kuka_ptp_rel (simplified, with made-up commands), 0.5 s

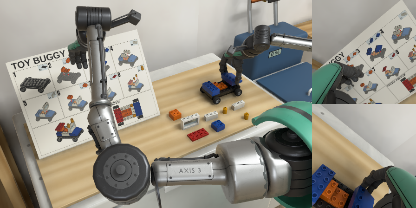R joints 76 37 -70 98 43 -79 58, 590 -103 80, 0 0 -100, 100 -1 0, 57, tips 15 9 124, 23 81 125, 7 82 125, -10 43 56, -22 42 51. L joints 87 71 -49 93 76 -86 17, 542 407 283, 0 0 -100, -100 0 0, 96, tips 15 12 123, 21 -106 124, 4 -106 125, -13 -107 122, -28 -104 102. Torso joints 244. Base. Camera -209 610 759, 71 -36 -61, -47 -88 -3

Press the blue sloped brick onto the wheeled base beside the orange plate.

R: PTP_REL {A1 -0.55, A2 -0.19, A3 -0.07, A4 -0.20, A5 -0.90, A6 0.62, A7 0.96}
R: GRIP(42.6)
